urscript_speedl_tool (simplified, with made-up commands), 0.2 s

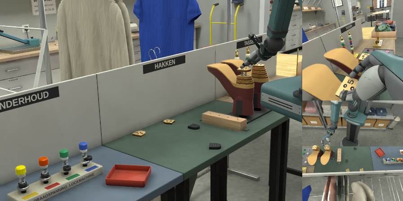R 413 381 1845, -63 64 44, 59 2 81, 21, tips 16 21 124, 16 72 125, 6 43 75. Base. Camera 1440, -1 28 96, 100 4 0

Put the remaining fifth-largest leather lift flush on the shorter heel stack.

speedl(in_tool([0.004, 0.003, 0.005, 0.24, -0.76, -0.35]), a=5)
rq_move(231)
set_thumb([0.004, 0.063, -0.016])
set_index([0.007, -0.060, -0.016])
set_middle([0.000, 0.000, -0.013])
set_base([0.000, 0.000, 0.00])
